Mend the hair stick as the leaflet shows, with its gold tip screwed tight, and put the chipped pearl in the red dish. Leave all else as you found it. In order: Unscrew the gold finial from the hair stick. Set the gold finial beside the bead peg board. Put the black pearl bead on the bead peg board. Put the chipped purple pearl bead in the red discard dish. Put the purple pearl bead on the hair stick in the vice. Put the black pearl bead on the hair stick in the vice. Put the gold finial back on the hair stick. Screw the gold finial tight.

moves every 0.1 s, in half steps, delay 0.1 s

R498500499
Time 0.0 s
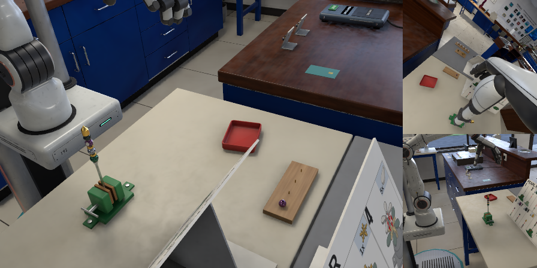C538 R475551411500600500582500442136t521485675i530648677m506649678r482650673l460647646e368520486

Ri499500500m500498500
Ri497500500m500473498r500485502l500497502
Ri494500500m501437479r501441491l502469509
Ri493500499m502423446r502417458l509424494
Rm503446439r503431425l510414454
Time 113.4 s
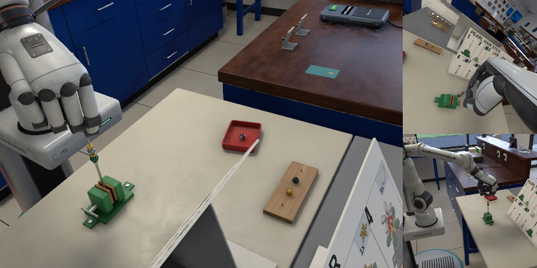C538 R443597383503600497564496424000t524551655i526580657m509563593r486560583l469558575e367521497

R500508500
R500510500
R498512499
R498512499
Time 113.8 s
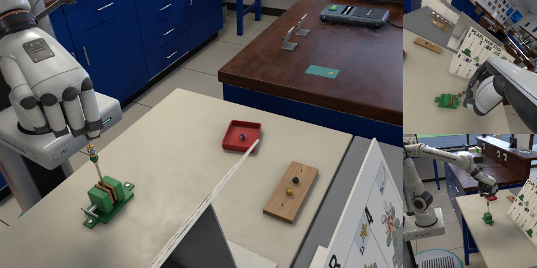C538 R443599383503600497564496424000t524551655i526580657m509563593r486560583l469558575e367521496

R500510500
R500510500
R499510502
R497510501
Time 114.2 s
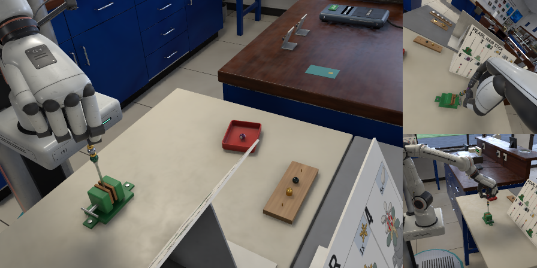C538 R443601383503600497564496424000t524551655i526580657m509563593r486560583l469558575e368521496

R500510500
R500510500
R500510500
R498506499
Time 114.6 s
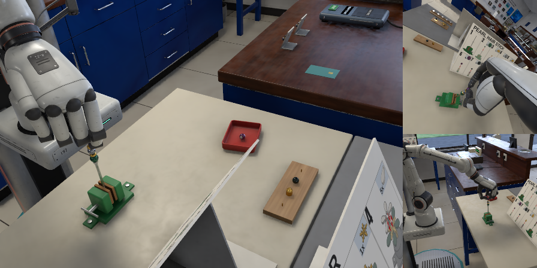C538 R443604383503600497564496424000t524551655i526580657m509563593r486560583l469558575e368521496

R498504499
hold
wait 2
Rt500502499i500498499
Rt500500499i500499500
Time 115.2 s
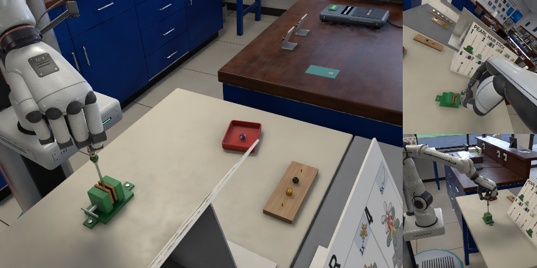C538 R443605383503600497564496424000t524551655i526580657m509563593r486560583l469558575e368521495

Rt500499500i500501500
Rt500498500i500502500
Rt500497501i500503500
Rt500496500i500503500
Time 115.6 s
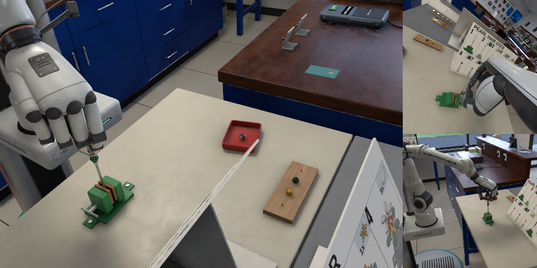C538 R443605383503600497564496424000t524550654i526581657m509563593r486560583l469558575e368521496

Rt500494500i499508500m500499506r500499503l500499502
Rt500496500m500499508
Rm500500508r500496506l501498507
Rm499500506r500497505l501499506
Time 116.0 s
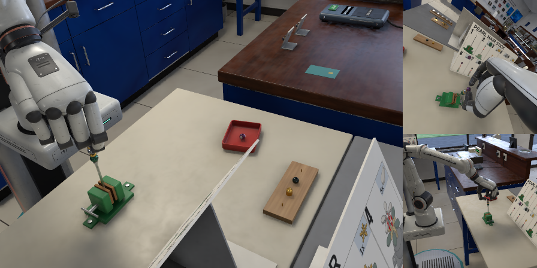C538 R443605383503600497564496424009t524544655i525588657m509562598r486559585l469557576e368521496

Ri500500499m499500504r500498505l501499505
Rr500500503l500500503
Rm500500502r500500502
Rr500501502
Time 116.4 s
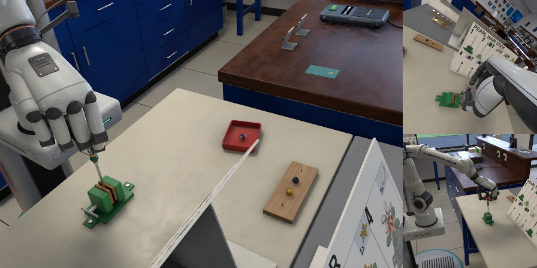C538 R443605383503600497564496424010t524544655i525590656m509562605r486556592l469555584e368521496

Rr500501502
Rl501500501
hold
R500496500
R500490500
R500482500
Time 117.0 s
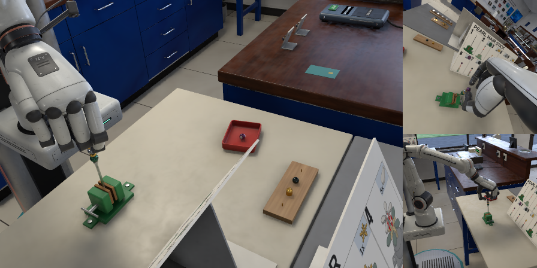C538 R443604383503600497564496424010t524544655i525590656m509562605r486557594l470555585e368521496

R499478502
R499476502
R500476500
R501476498
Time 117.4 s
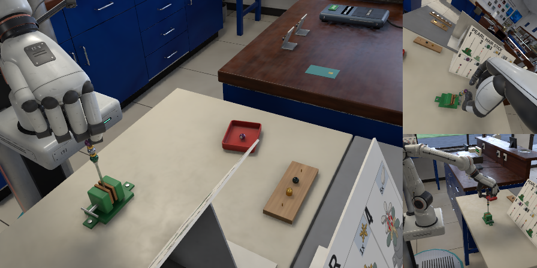C538 R443599383503600497564496424010t524544655i525590656m509562605r486557594l470555585e367521497

R503474499
R514476502
R533478502
R552486502
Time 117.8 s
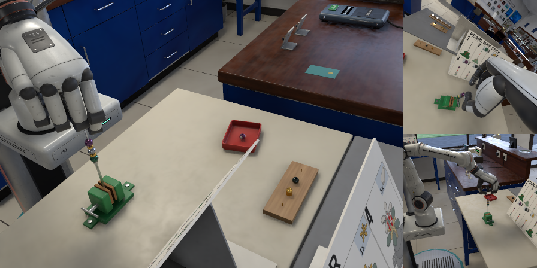C538 R445594383503600497564496424010t524544655i525590656m509562605r486557594l470555585e367521496

R566488503
R582490506
R595492506
R601496506
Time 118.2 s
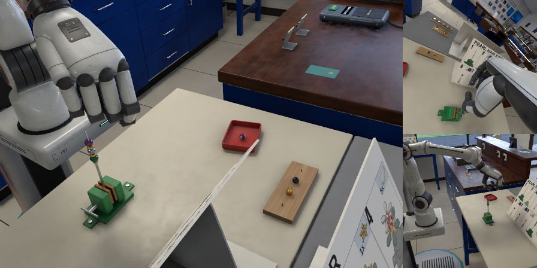C538 R461592384502600497564497423010t524544655i525590656m509562605r486557594l470555585e369520489

R605498507
R603498507
R603498507
R605500507
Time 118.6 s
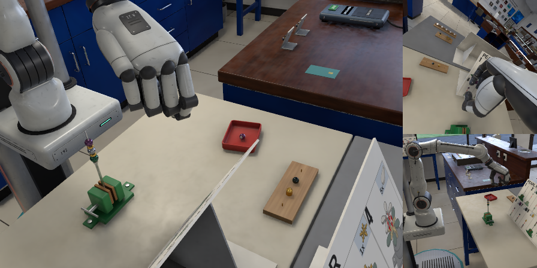C538 R484591385501600497564497423010t524544655i525590656m509562605r486557594l470555585e379519478

R605500507
R603500507
R603504507
R601514506
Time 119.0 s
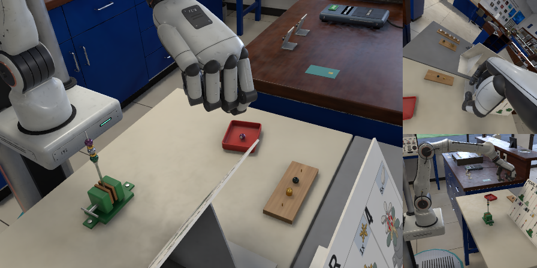C538 R507592386501600497564497423010t524544655i525590656m509562605r486557594l470555585e393521468

R595528506
R591544505
R581560503
R566572505
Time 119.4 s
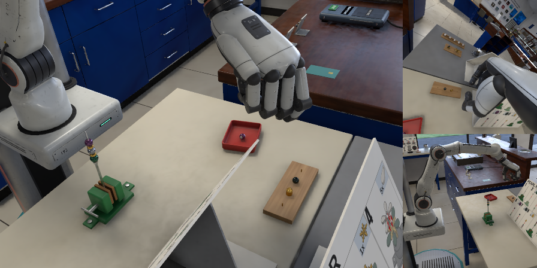C538 R530601387501600497564497423010t524544655i525590656m509562605r486557594l470555585e413530460

R551584504
R537592502
R525596500
R515590499
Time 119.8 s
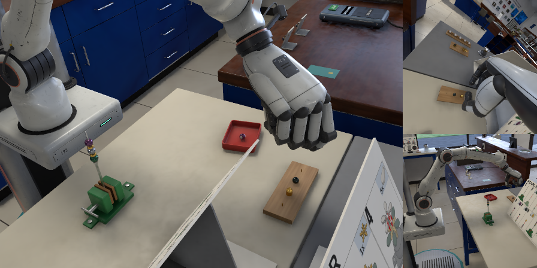C538 R539618387502600497564497423010t524544655i525590656m509562605r486557594l470555585e421534457

R506578500
R500564500
R498552499
R496538499
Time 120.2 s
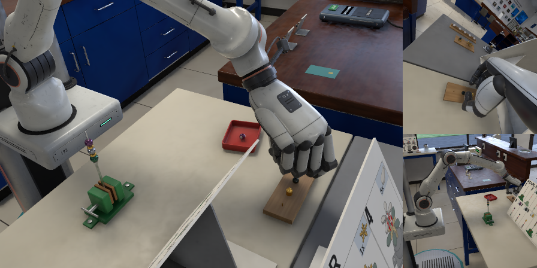C538 R542634388502600497564496424010t524544655i525590656m509562605r486557594l470555585e426539455

R496524499
R496510499
hold
hold
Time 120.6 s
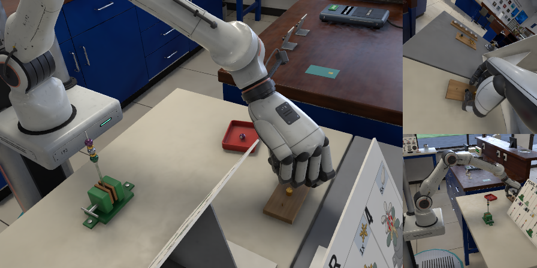C538 R542640387503600497564496423010t524544655i525590656m509562605r486557594l470555585e428540455

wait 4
R497496501
hold
hold
hold
R496500499
R496502499
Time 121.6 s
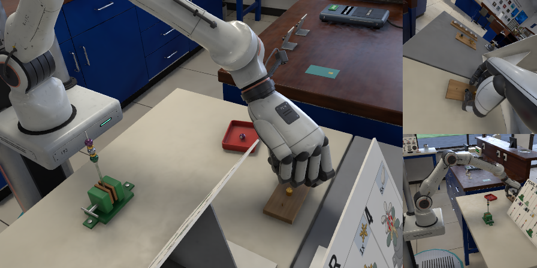C538 R541639387503600497564496423010t524544655i525590656m509562605r486557594l470555585e428540455

R498506499
R498508499
R498510499
R498510499
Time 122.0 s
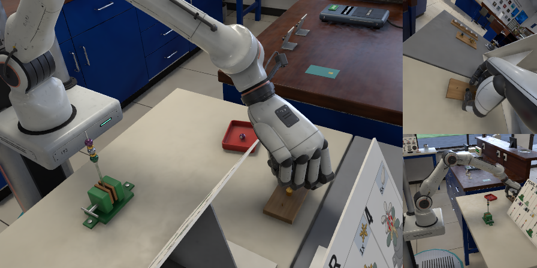C538 R541641387503600497564496424010t524544655i525590656m509562605r486557594l470555585e428540455

R497506501
R497502501
hold
hold
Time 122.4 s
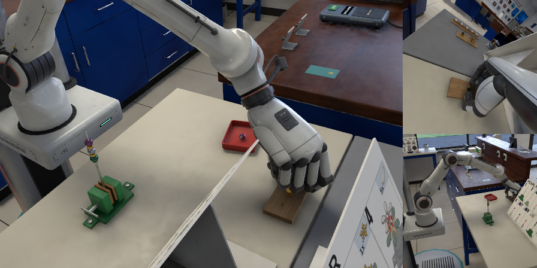C538 R541643387503600497564496423010t524544655i525590656m509562605r486557594l470555585e429540454

R498498499t501503500i500498500
Rt500505500i500495500
hold
Rt500503500i500495500
Rt500502500i500495500
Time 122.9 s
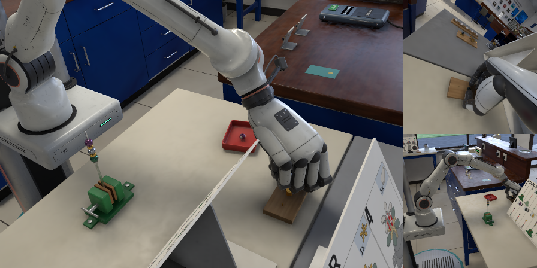C538 R541643387503600497564496423004t524548655i525586657m509562605r486557594l470555585e429541454

Rt500502500i500495500
Rt500503500i501495500
Rt500504500i501495500
Rt500504500i501495500
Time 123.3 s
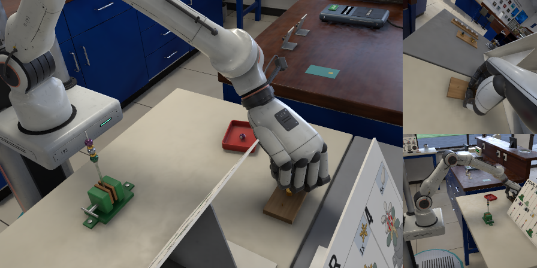C538 R541643387503600497564496423000t524551655i526581657m509562605r486557594l470555585e429541454

Rt500501499i500498499l500500499
Rt501502497i500497497m500500497r500501497l500500497
Rm500499495r500500496l500500496
Rt501504498i501496498r500500496
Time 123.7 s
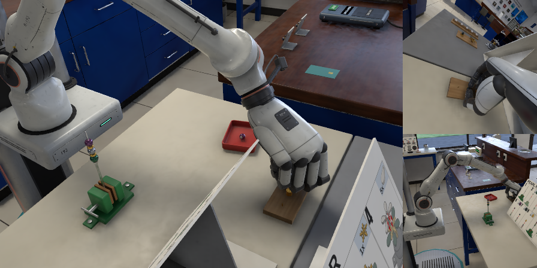C538 R541643387503600497564496423000t524551654i526579656m509562604r486557592l470556583e429541454

Rt501505499i501496499m500500495r500500496l501501496
Ri501495499m500500495r500500496
Rt500506498i500494498r500501496l501501497
Ri501494497m500500496r500501496l500501497
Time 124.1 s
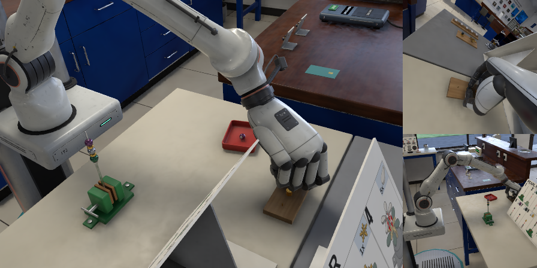C538 R541643387503600497564496423000t525552655i526579657m509561597r486557587l470556578e429540454

Rt500507497m500500496r500501496l500501497
R498494499
R498486499t501507497m500501496r499501497l500501497
R498476499
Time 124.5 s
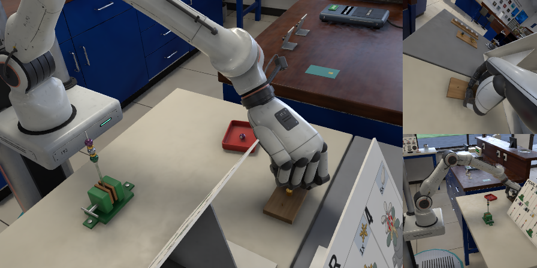C538 R541642387503600497564496423000t524552655i526579657m509561593r486558583l470558575e429540454

R497470501
R497462501m500502498r500502498l500501499
R496454499
R494438498
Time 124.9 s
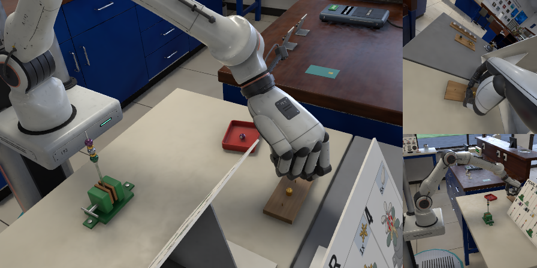C538 R541635387503600497564496423000t525552655i526579657m509563589r486560580l469559573e427539455

R492424499
R484408499
R475400498
R465398499
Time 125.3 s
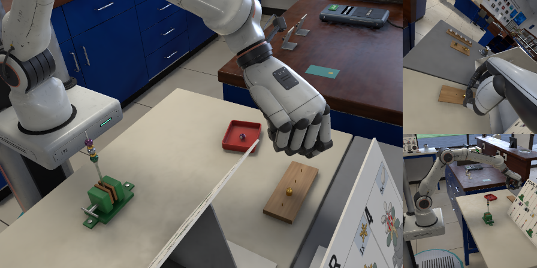C538 R539618387503600497564495423000t525552655i526579657m509564589r486560580l469559572e422535457

R454406498
R438412496
R424422494
R411440494
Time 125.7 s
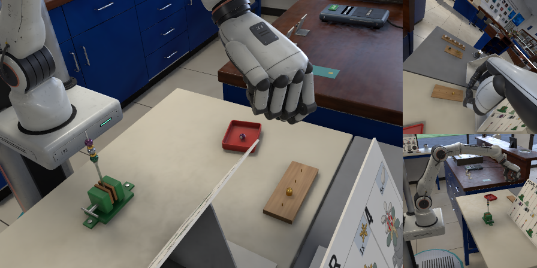C538 R528598387503600496564495424000t525552655i526579657m509564589r486560580l469559572e412529461

R403458493
R395472493
R391484493
R391494493
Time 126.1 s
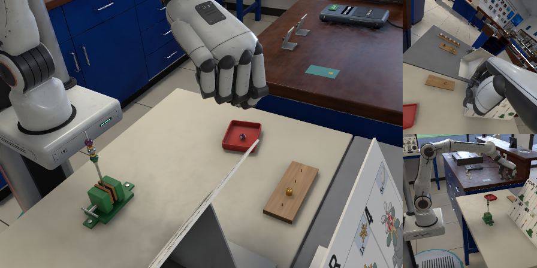C538 R507590386504600496564495424000t525552655i526579657m509564589r486560580l469559572e396522467

R389500493
R389500493
R388500495
R388502495
